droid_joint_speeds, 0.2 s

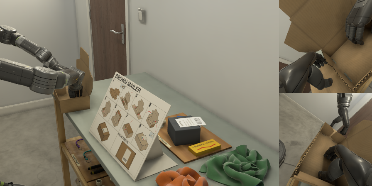R joints 72 35 -93 85 98 -43 -38, 480 -67 838, 0 1 -100, 21 98 1, 50, tips 15 15 125, 22 79 125, 4 79 126, -12 80 122, -28 82 109. L joints 75 43 -98 103 38 -50 62, 509 133 862, 6 -1 -100, -94 32 -6, 50, tips 15 -14 124, 21 -79 125, 4 -79 125, -12 -80 122, -28 -82 109. Torso joints 326. Base. Camera 50 -1635 1571, 43 81 -39, 88 -47 -1

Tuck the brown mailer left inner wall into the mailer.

[0.00, 0.00, 0.00, 0.00, 0.00, 0.00, 0.00, 0.63, 0.005, -0.004, -0.004, 0.000, 0.000, 0.000, 0.000, -0.001, -0.006, 0.000, 0.000, 0.000, 0.000, 0.000, 0.000, 0.25, 0.18, -0.20, -0.07, 0.75, 0.45, -1.06, 0.47, 0.000, 0.000, 0.000, 0.000, 0.000, 0.000, 0.000, 0.000, 0.000, 0.000, 0.000, 0.000, 0.000, 0.000, 0.000, 0.000, 0.000, 0.000, 0.00]
